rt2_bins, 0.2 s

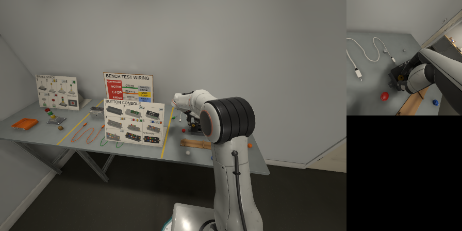R 680 105 932, 1 0 -100, 50 -87 1, 13, tips 22 41 177, 23 87 178, 10 63 98, -14 59 88, -31 58 79. Base. Head 8 41. Camera 26 169 1578, 75 11 -66, 14 -99 0

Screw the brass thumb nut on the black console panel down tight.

0 128 128 128 128 128 128 238 119 132 128 138 124 128 128 128 128 128 128 128 128 128 128 128 128 128 128 128
